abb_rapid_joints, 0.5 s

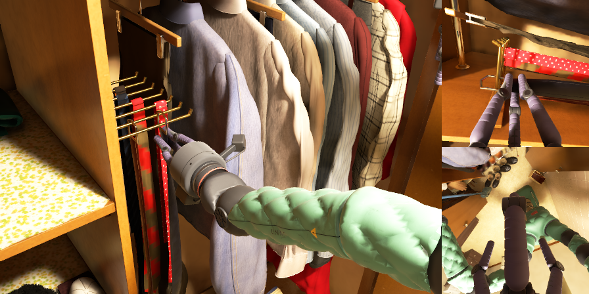R joints -35 34 -3 46 -18 113 30, 495 -12 1540, 0 0 -100, 0 -100 0, 102. L joints 11 29 17 73 -29 -32 134, 840 313 1369, 100 -7 0, -5 -63 -78, 12. Torso joints 382. Camera 219 672 1821, 65 -52 -55, -61 -79 2
T_ROB_R: MoveAbsJ [-35.5,34.0,-2.6,46.1,-17.8,113.4,29.9], vmax, fine, tool0;
T_ROB_R: g_MoveTo 101.9;
T_ROB_L: MoveAbsJ [11.1,29.4,17.0,73.4,-28.9,-31.6,133.8], vmax, fine, tool0;
T_ROB_L: g_MoveTo 12.4;
Set_torso [381.8];

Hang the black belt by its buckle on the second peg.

T_ROB_R: MoveAbsJ [-35.5,34.0,-2.6,46.2,-17.8,113.3,29.9], vmax, fine, tool0;
T_ROB_L: MoveAbsJ [7.5,30.5,16.5,74.3,-36.4,-32.2,140.0], vmax, fine, tool0;
T_ROB_L: g_MoveTo 0.0;
